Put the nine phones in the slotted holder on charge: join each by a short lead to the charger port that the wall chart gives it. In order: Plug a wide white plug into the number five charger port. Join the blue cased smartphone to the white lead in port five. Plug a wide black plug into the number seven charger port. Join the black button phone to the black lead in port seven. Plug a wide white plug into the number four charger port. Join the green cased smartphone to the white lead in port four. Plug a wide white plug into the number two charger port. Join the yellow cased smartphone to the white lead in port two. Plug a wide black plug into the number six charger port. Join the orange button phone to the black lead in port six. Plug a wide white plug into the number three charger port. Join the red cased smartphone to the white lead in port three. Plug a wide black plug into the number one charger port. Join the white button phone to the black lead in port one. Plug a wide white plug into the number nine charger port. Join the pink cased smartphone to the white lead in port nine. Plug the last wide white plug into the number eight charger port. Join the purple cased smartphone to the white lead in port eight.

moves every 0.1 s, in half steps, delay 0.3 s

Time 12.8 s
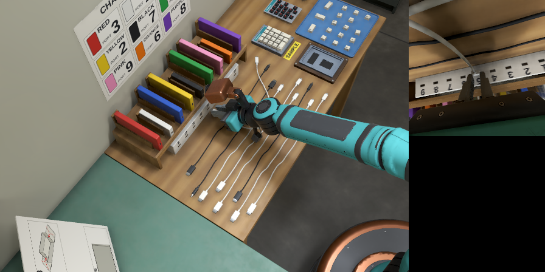C561 R496792432432557546444500417015

R500498498
hold
hold
R496500501
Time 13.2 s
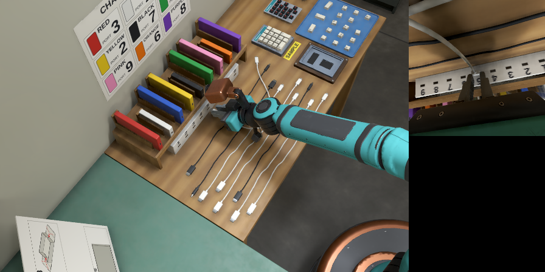C561 R496792432432557546444500417015

R491500502
R489500504
R491498504
R493496505
R491496506
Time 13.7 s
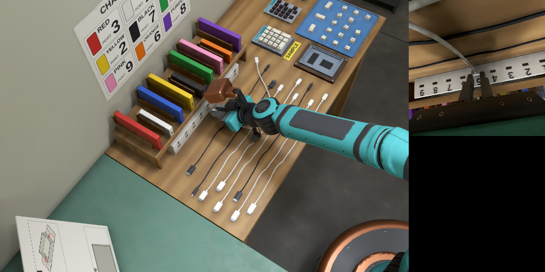C561 R495792432432557546444500417015

R491496506
R488496508
R486496507
R486496507
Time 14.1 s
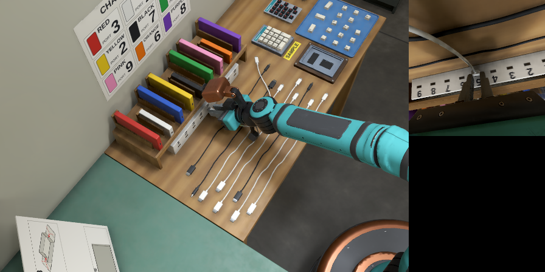C561 R493792433432557546444500417015

R489496506
hold
hold
R498496500
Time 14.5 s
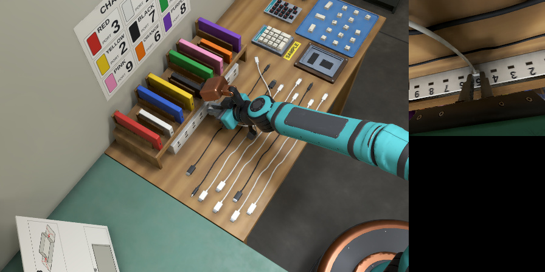C561 R492792434432557546444500417015

R500496498502500500500
R503496496
hold
hold
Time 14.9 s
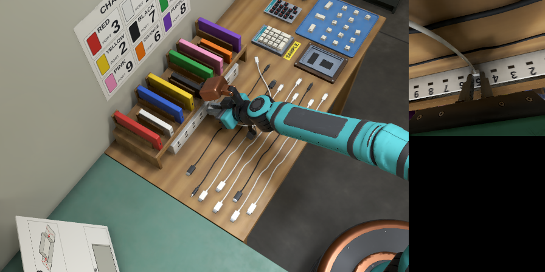C561 R492792434432557546444500417015

hold
R501496496500500500514
R501496496500500500508
hold
hold
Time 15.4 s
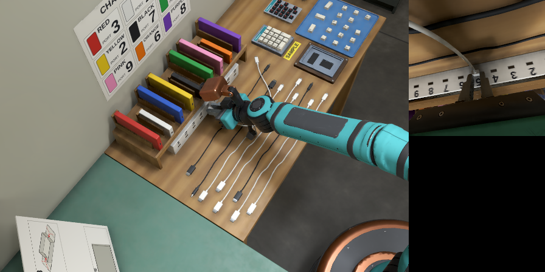C561 R492792434432557546444501417015

R502498500
hold
hold
hold
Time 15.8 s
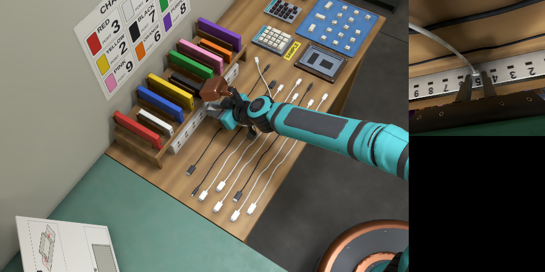C561 R492792434432557546444500417023

R515486489
R531470478502500502500
R548444465505502505500
R559426463507504507500
R571416472510510510500
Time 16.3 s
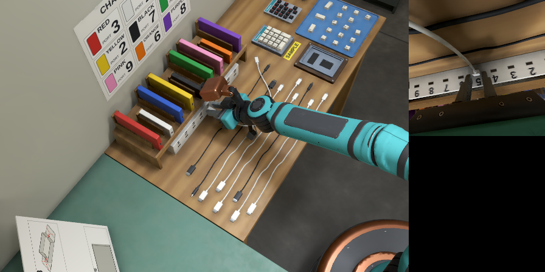C561 R494791433432557546444500417023

R584420490510516510500
R594442519508524510500
R597466546505532507500
R590484561503534505500
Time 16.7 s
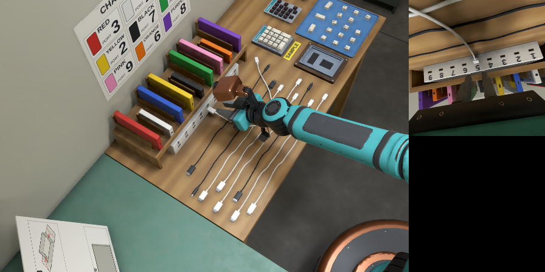C561 R507776428432550553439502421023

R579494565502532502500
R572498570500532502500
R567502583498536500500
R559506600496538499500
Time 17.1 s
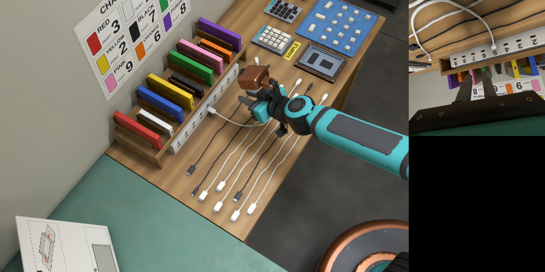C561 R523772437441546566425501434023

R544510613495538497500
R529514620493536496500
R517520618493532496500
R508530612491528496500
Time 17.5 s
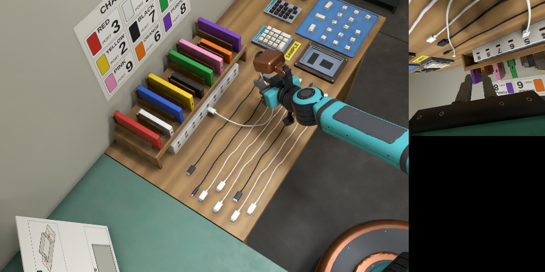C561 R533773452455547576414499449023

R501542598491522494500
R494550578491516494500
R493546554495510495500
R494532531496506497500
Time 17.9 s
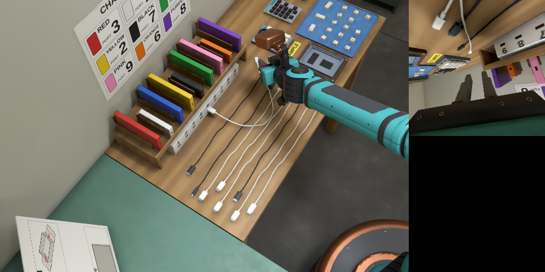C561 R536777473471552580406498467023

hold
hold
R500498498
hold
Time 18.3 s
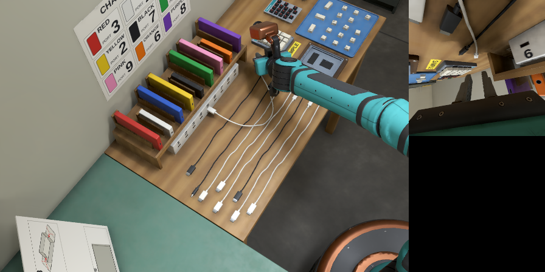C561 R535786483477556579404500473023

R500498498
hold
hold
hold
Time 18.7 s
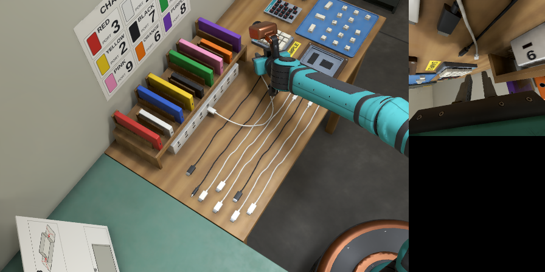C561 R535786483478556579404500473023

hold
hold
R501496496
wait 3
R492514509
R484534517500498500500
R481548523
R486546518
R494536511
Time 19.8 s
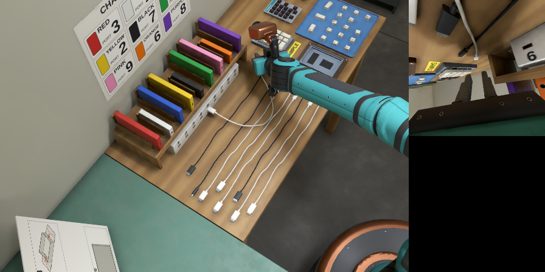C561 R534789484477557579404500473023

R497528505
R500518502
R500508500
hold
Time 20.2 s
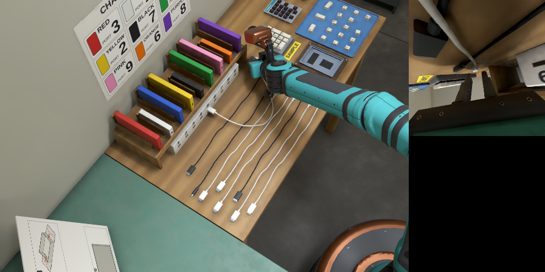C561 R532797487477557579404500472023

hold
hold
R500496498500500500477
hold
hold
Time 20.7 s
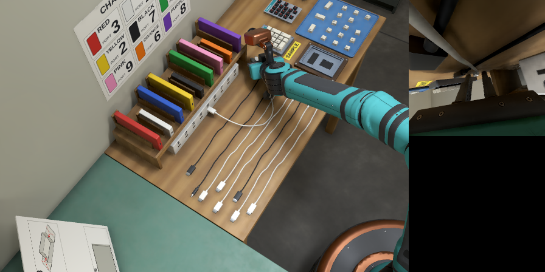C561 R532798488477557579404500472023

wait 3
R519476486
R537454469500498498500
R546428444506496493500
R539422426511494484500
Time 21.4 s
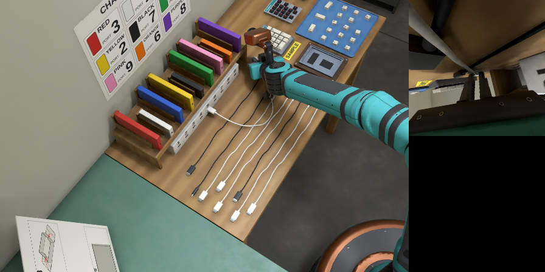C561 R533798487477557579404500472011

R519430416517490475500
R501442414522488470500
R488450416525488468500
R483452415525488468500
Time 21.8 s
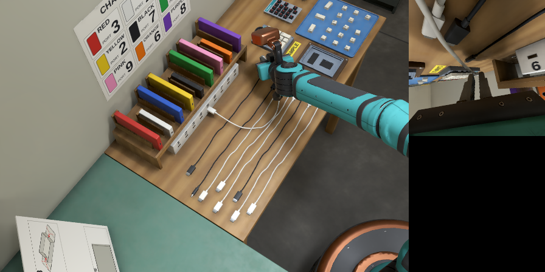C561 R539784475478554582406510468011

R483450415525486468500
R480454416523486468500
R478456418523486468500
R473462419523486466500
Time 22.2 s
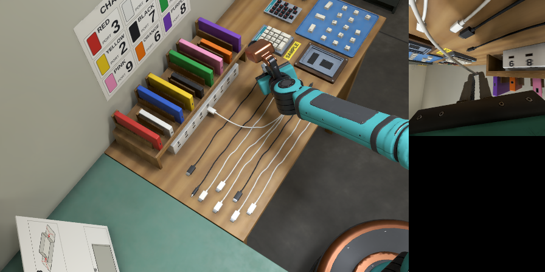C561 R537776460482544588413534465011

R469466422525486466500
R464472425525486468500
R457478428525486468500
R453482429525486468500
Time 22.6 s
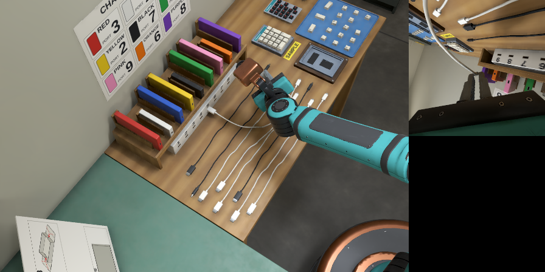C561 R532769445482535592426558464011

R449486430525486468500
R444490432523486468500
R440496433523486468500
R435500436525486466500
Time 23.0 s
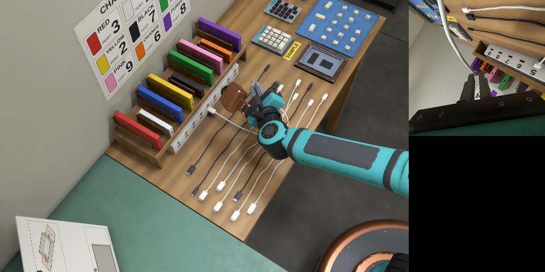C561 R523766432480524595444577469011

R431506439525486466500
R428508441525486468500
R428510441525486468500
R426510440525484468500
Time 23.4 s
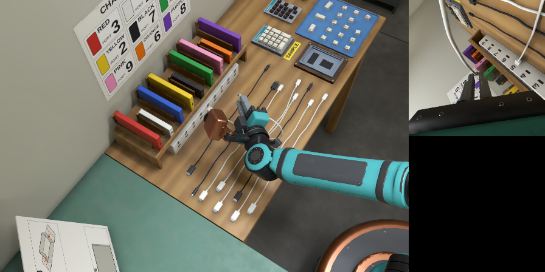C561 R511766420476514596464591478011

R426510440525484468500
R425510446523486468500
R424512464520490473500
R425514487514492480500
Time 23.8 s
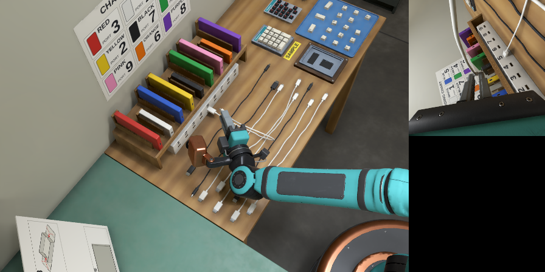C561 R499768411470506595483598489011

R433514511
R444510523
R460508527
R471504521
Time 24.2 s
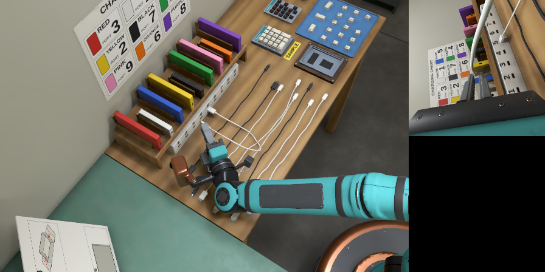C561 R485771405464500593500600499011

R485502511
hold
hold
R502498500
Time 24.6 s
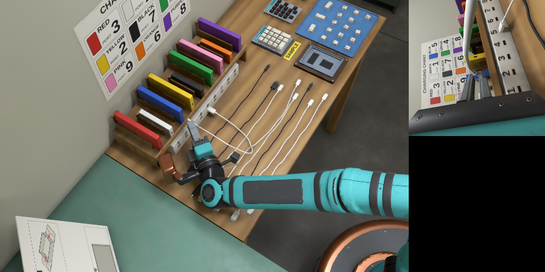C561 R477772410464500593500600500011

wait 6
R504498501
hold
hold
hold
R499498504
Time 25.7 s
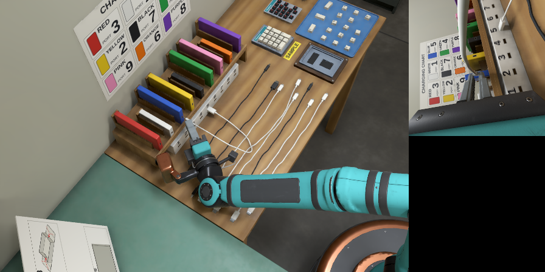C561 R477773410464500593500600500011

R497500505502498500500
R494500507
R493500507
R493498507
R493498507
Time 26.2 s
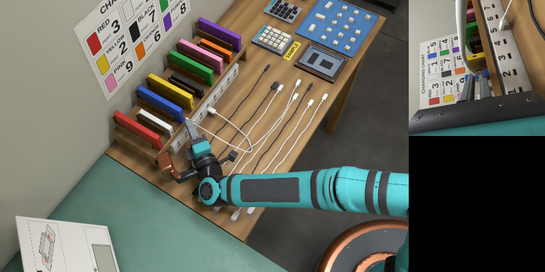C561 R476773411463499593500600501011

R493498507
R493496507
R491496506
R490496508
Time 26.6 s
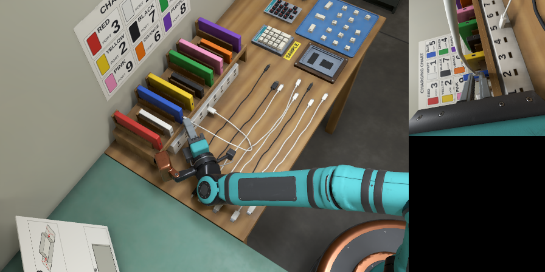C561 R475773412463499593500600501011

R493498507
hold
hold
R495498505
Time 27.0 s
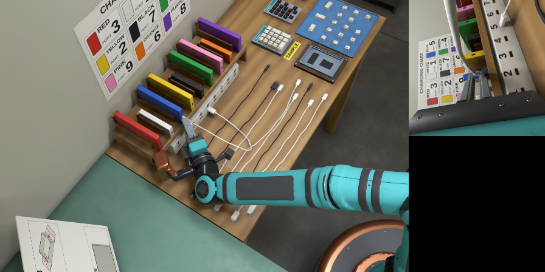C561 R474773412464499593500600501011

hold
R494498507
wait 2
R499498504
R502498500
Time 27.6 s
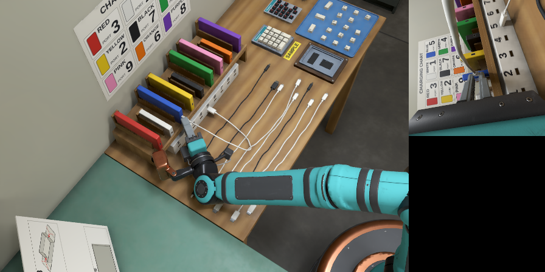C561 R474773413464499593500600501011

hold
hold
R502496500500500500500
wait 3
R502496500500500500515
R502496498500500500508
hold
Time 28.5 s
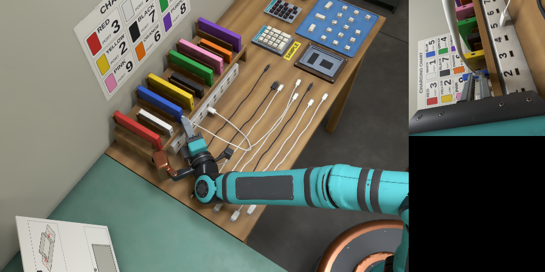C561 R474773413463499593500600501011

R502498498
R502498500
hold
hold
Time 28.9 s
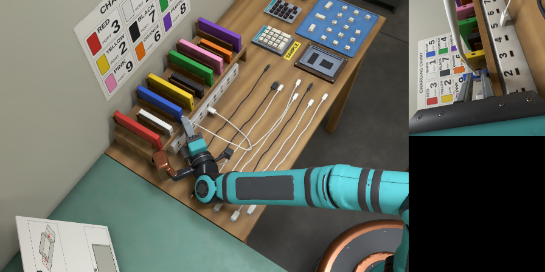C561 R474773412463499593500600501019

R513496476498498500500
R524490452
R535460440499494506500
R537436448498490510500
R532424462491484513500
R526436473484478511506
